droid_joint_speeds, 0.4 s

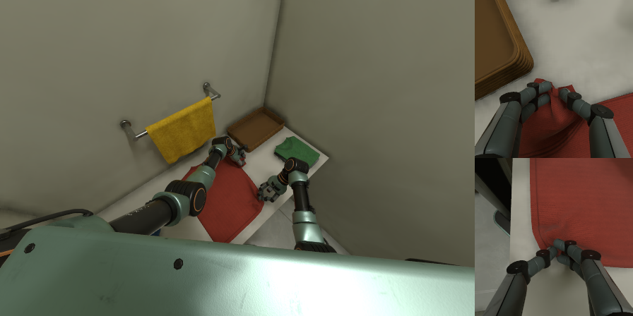R joints 6 -6 84 22 -105 -42, 386 -96 45, -27 44 -85, 71 69 13, 0, tips 0 -3 145, 12 8 149, -12 12 144. L joints 32 -12 41 14 -56 13, 617 20 20, 27 -40 -88, -94 -29 -16, 13, tips 0 17 146, 12 -12 147, -12 -14 147. Torso joints 842. Base. Head 5 57. Camera 123 6 790, 54 5 -84, 9 -100 0

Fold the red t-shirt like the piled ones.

[0.00, 0.00, 0.00, 0.00, 0.00, 0.00, 1.00, 0.000, 0.000, 0.000, 0.000, 0.000, 0.000, 0.000, 0.000, 0.000, -0.02, -0.01, 0.02, -0.02, 0.02, 0.01, 1.00, 0.000, -0.017, 0.000, 0.000, 0.016, 0.000, 0.000, 0.014, 0.001, 0.000, 0.000, 0.000, 0.000, 0.00, 0.00]
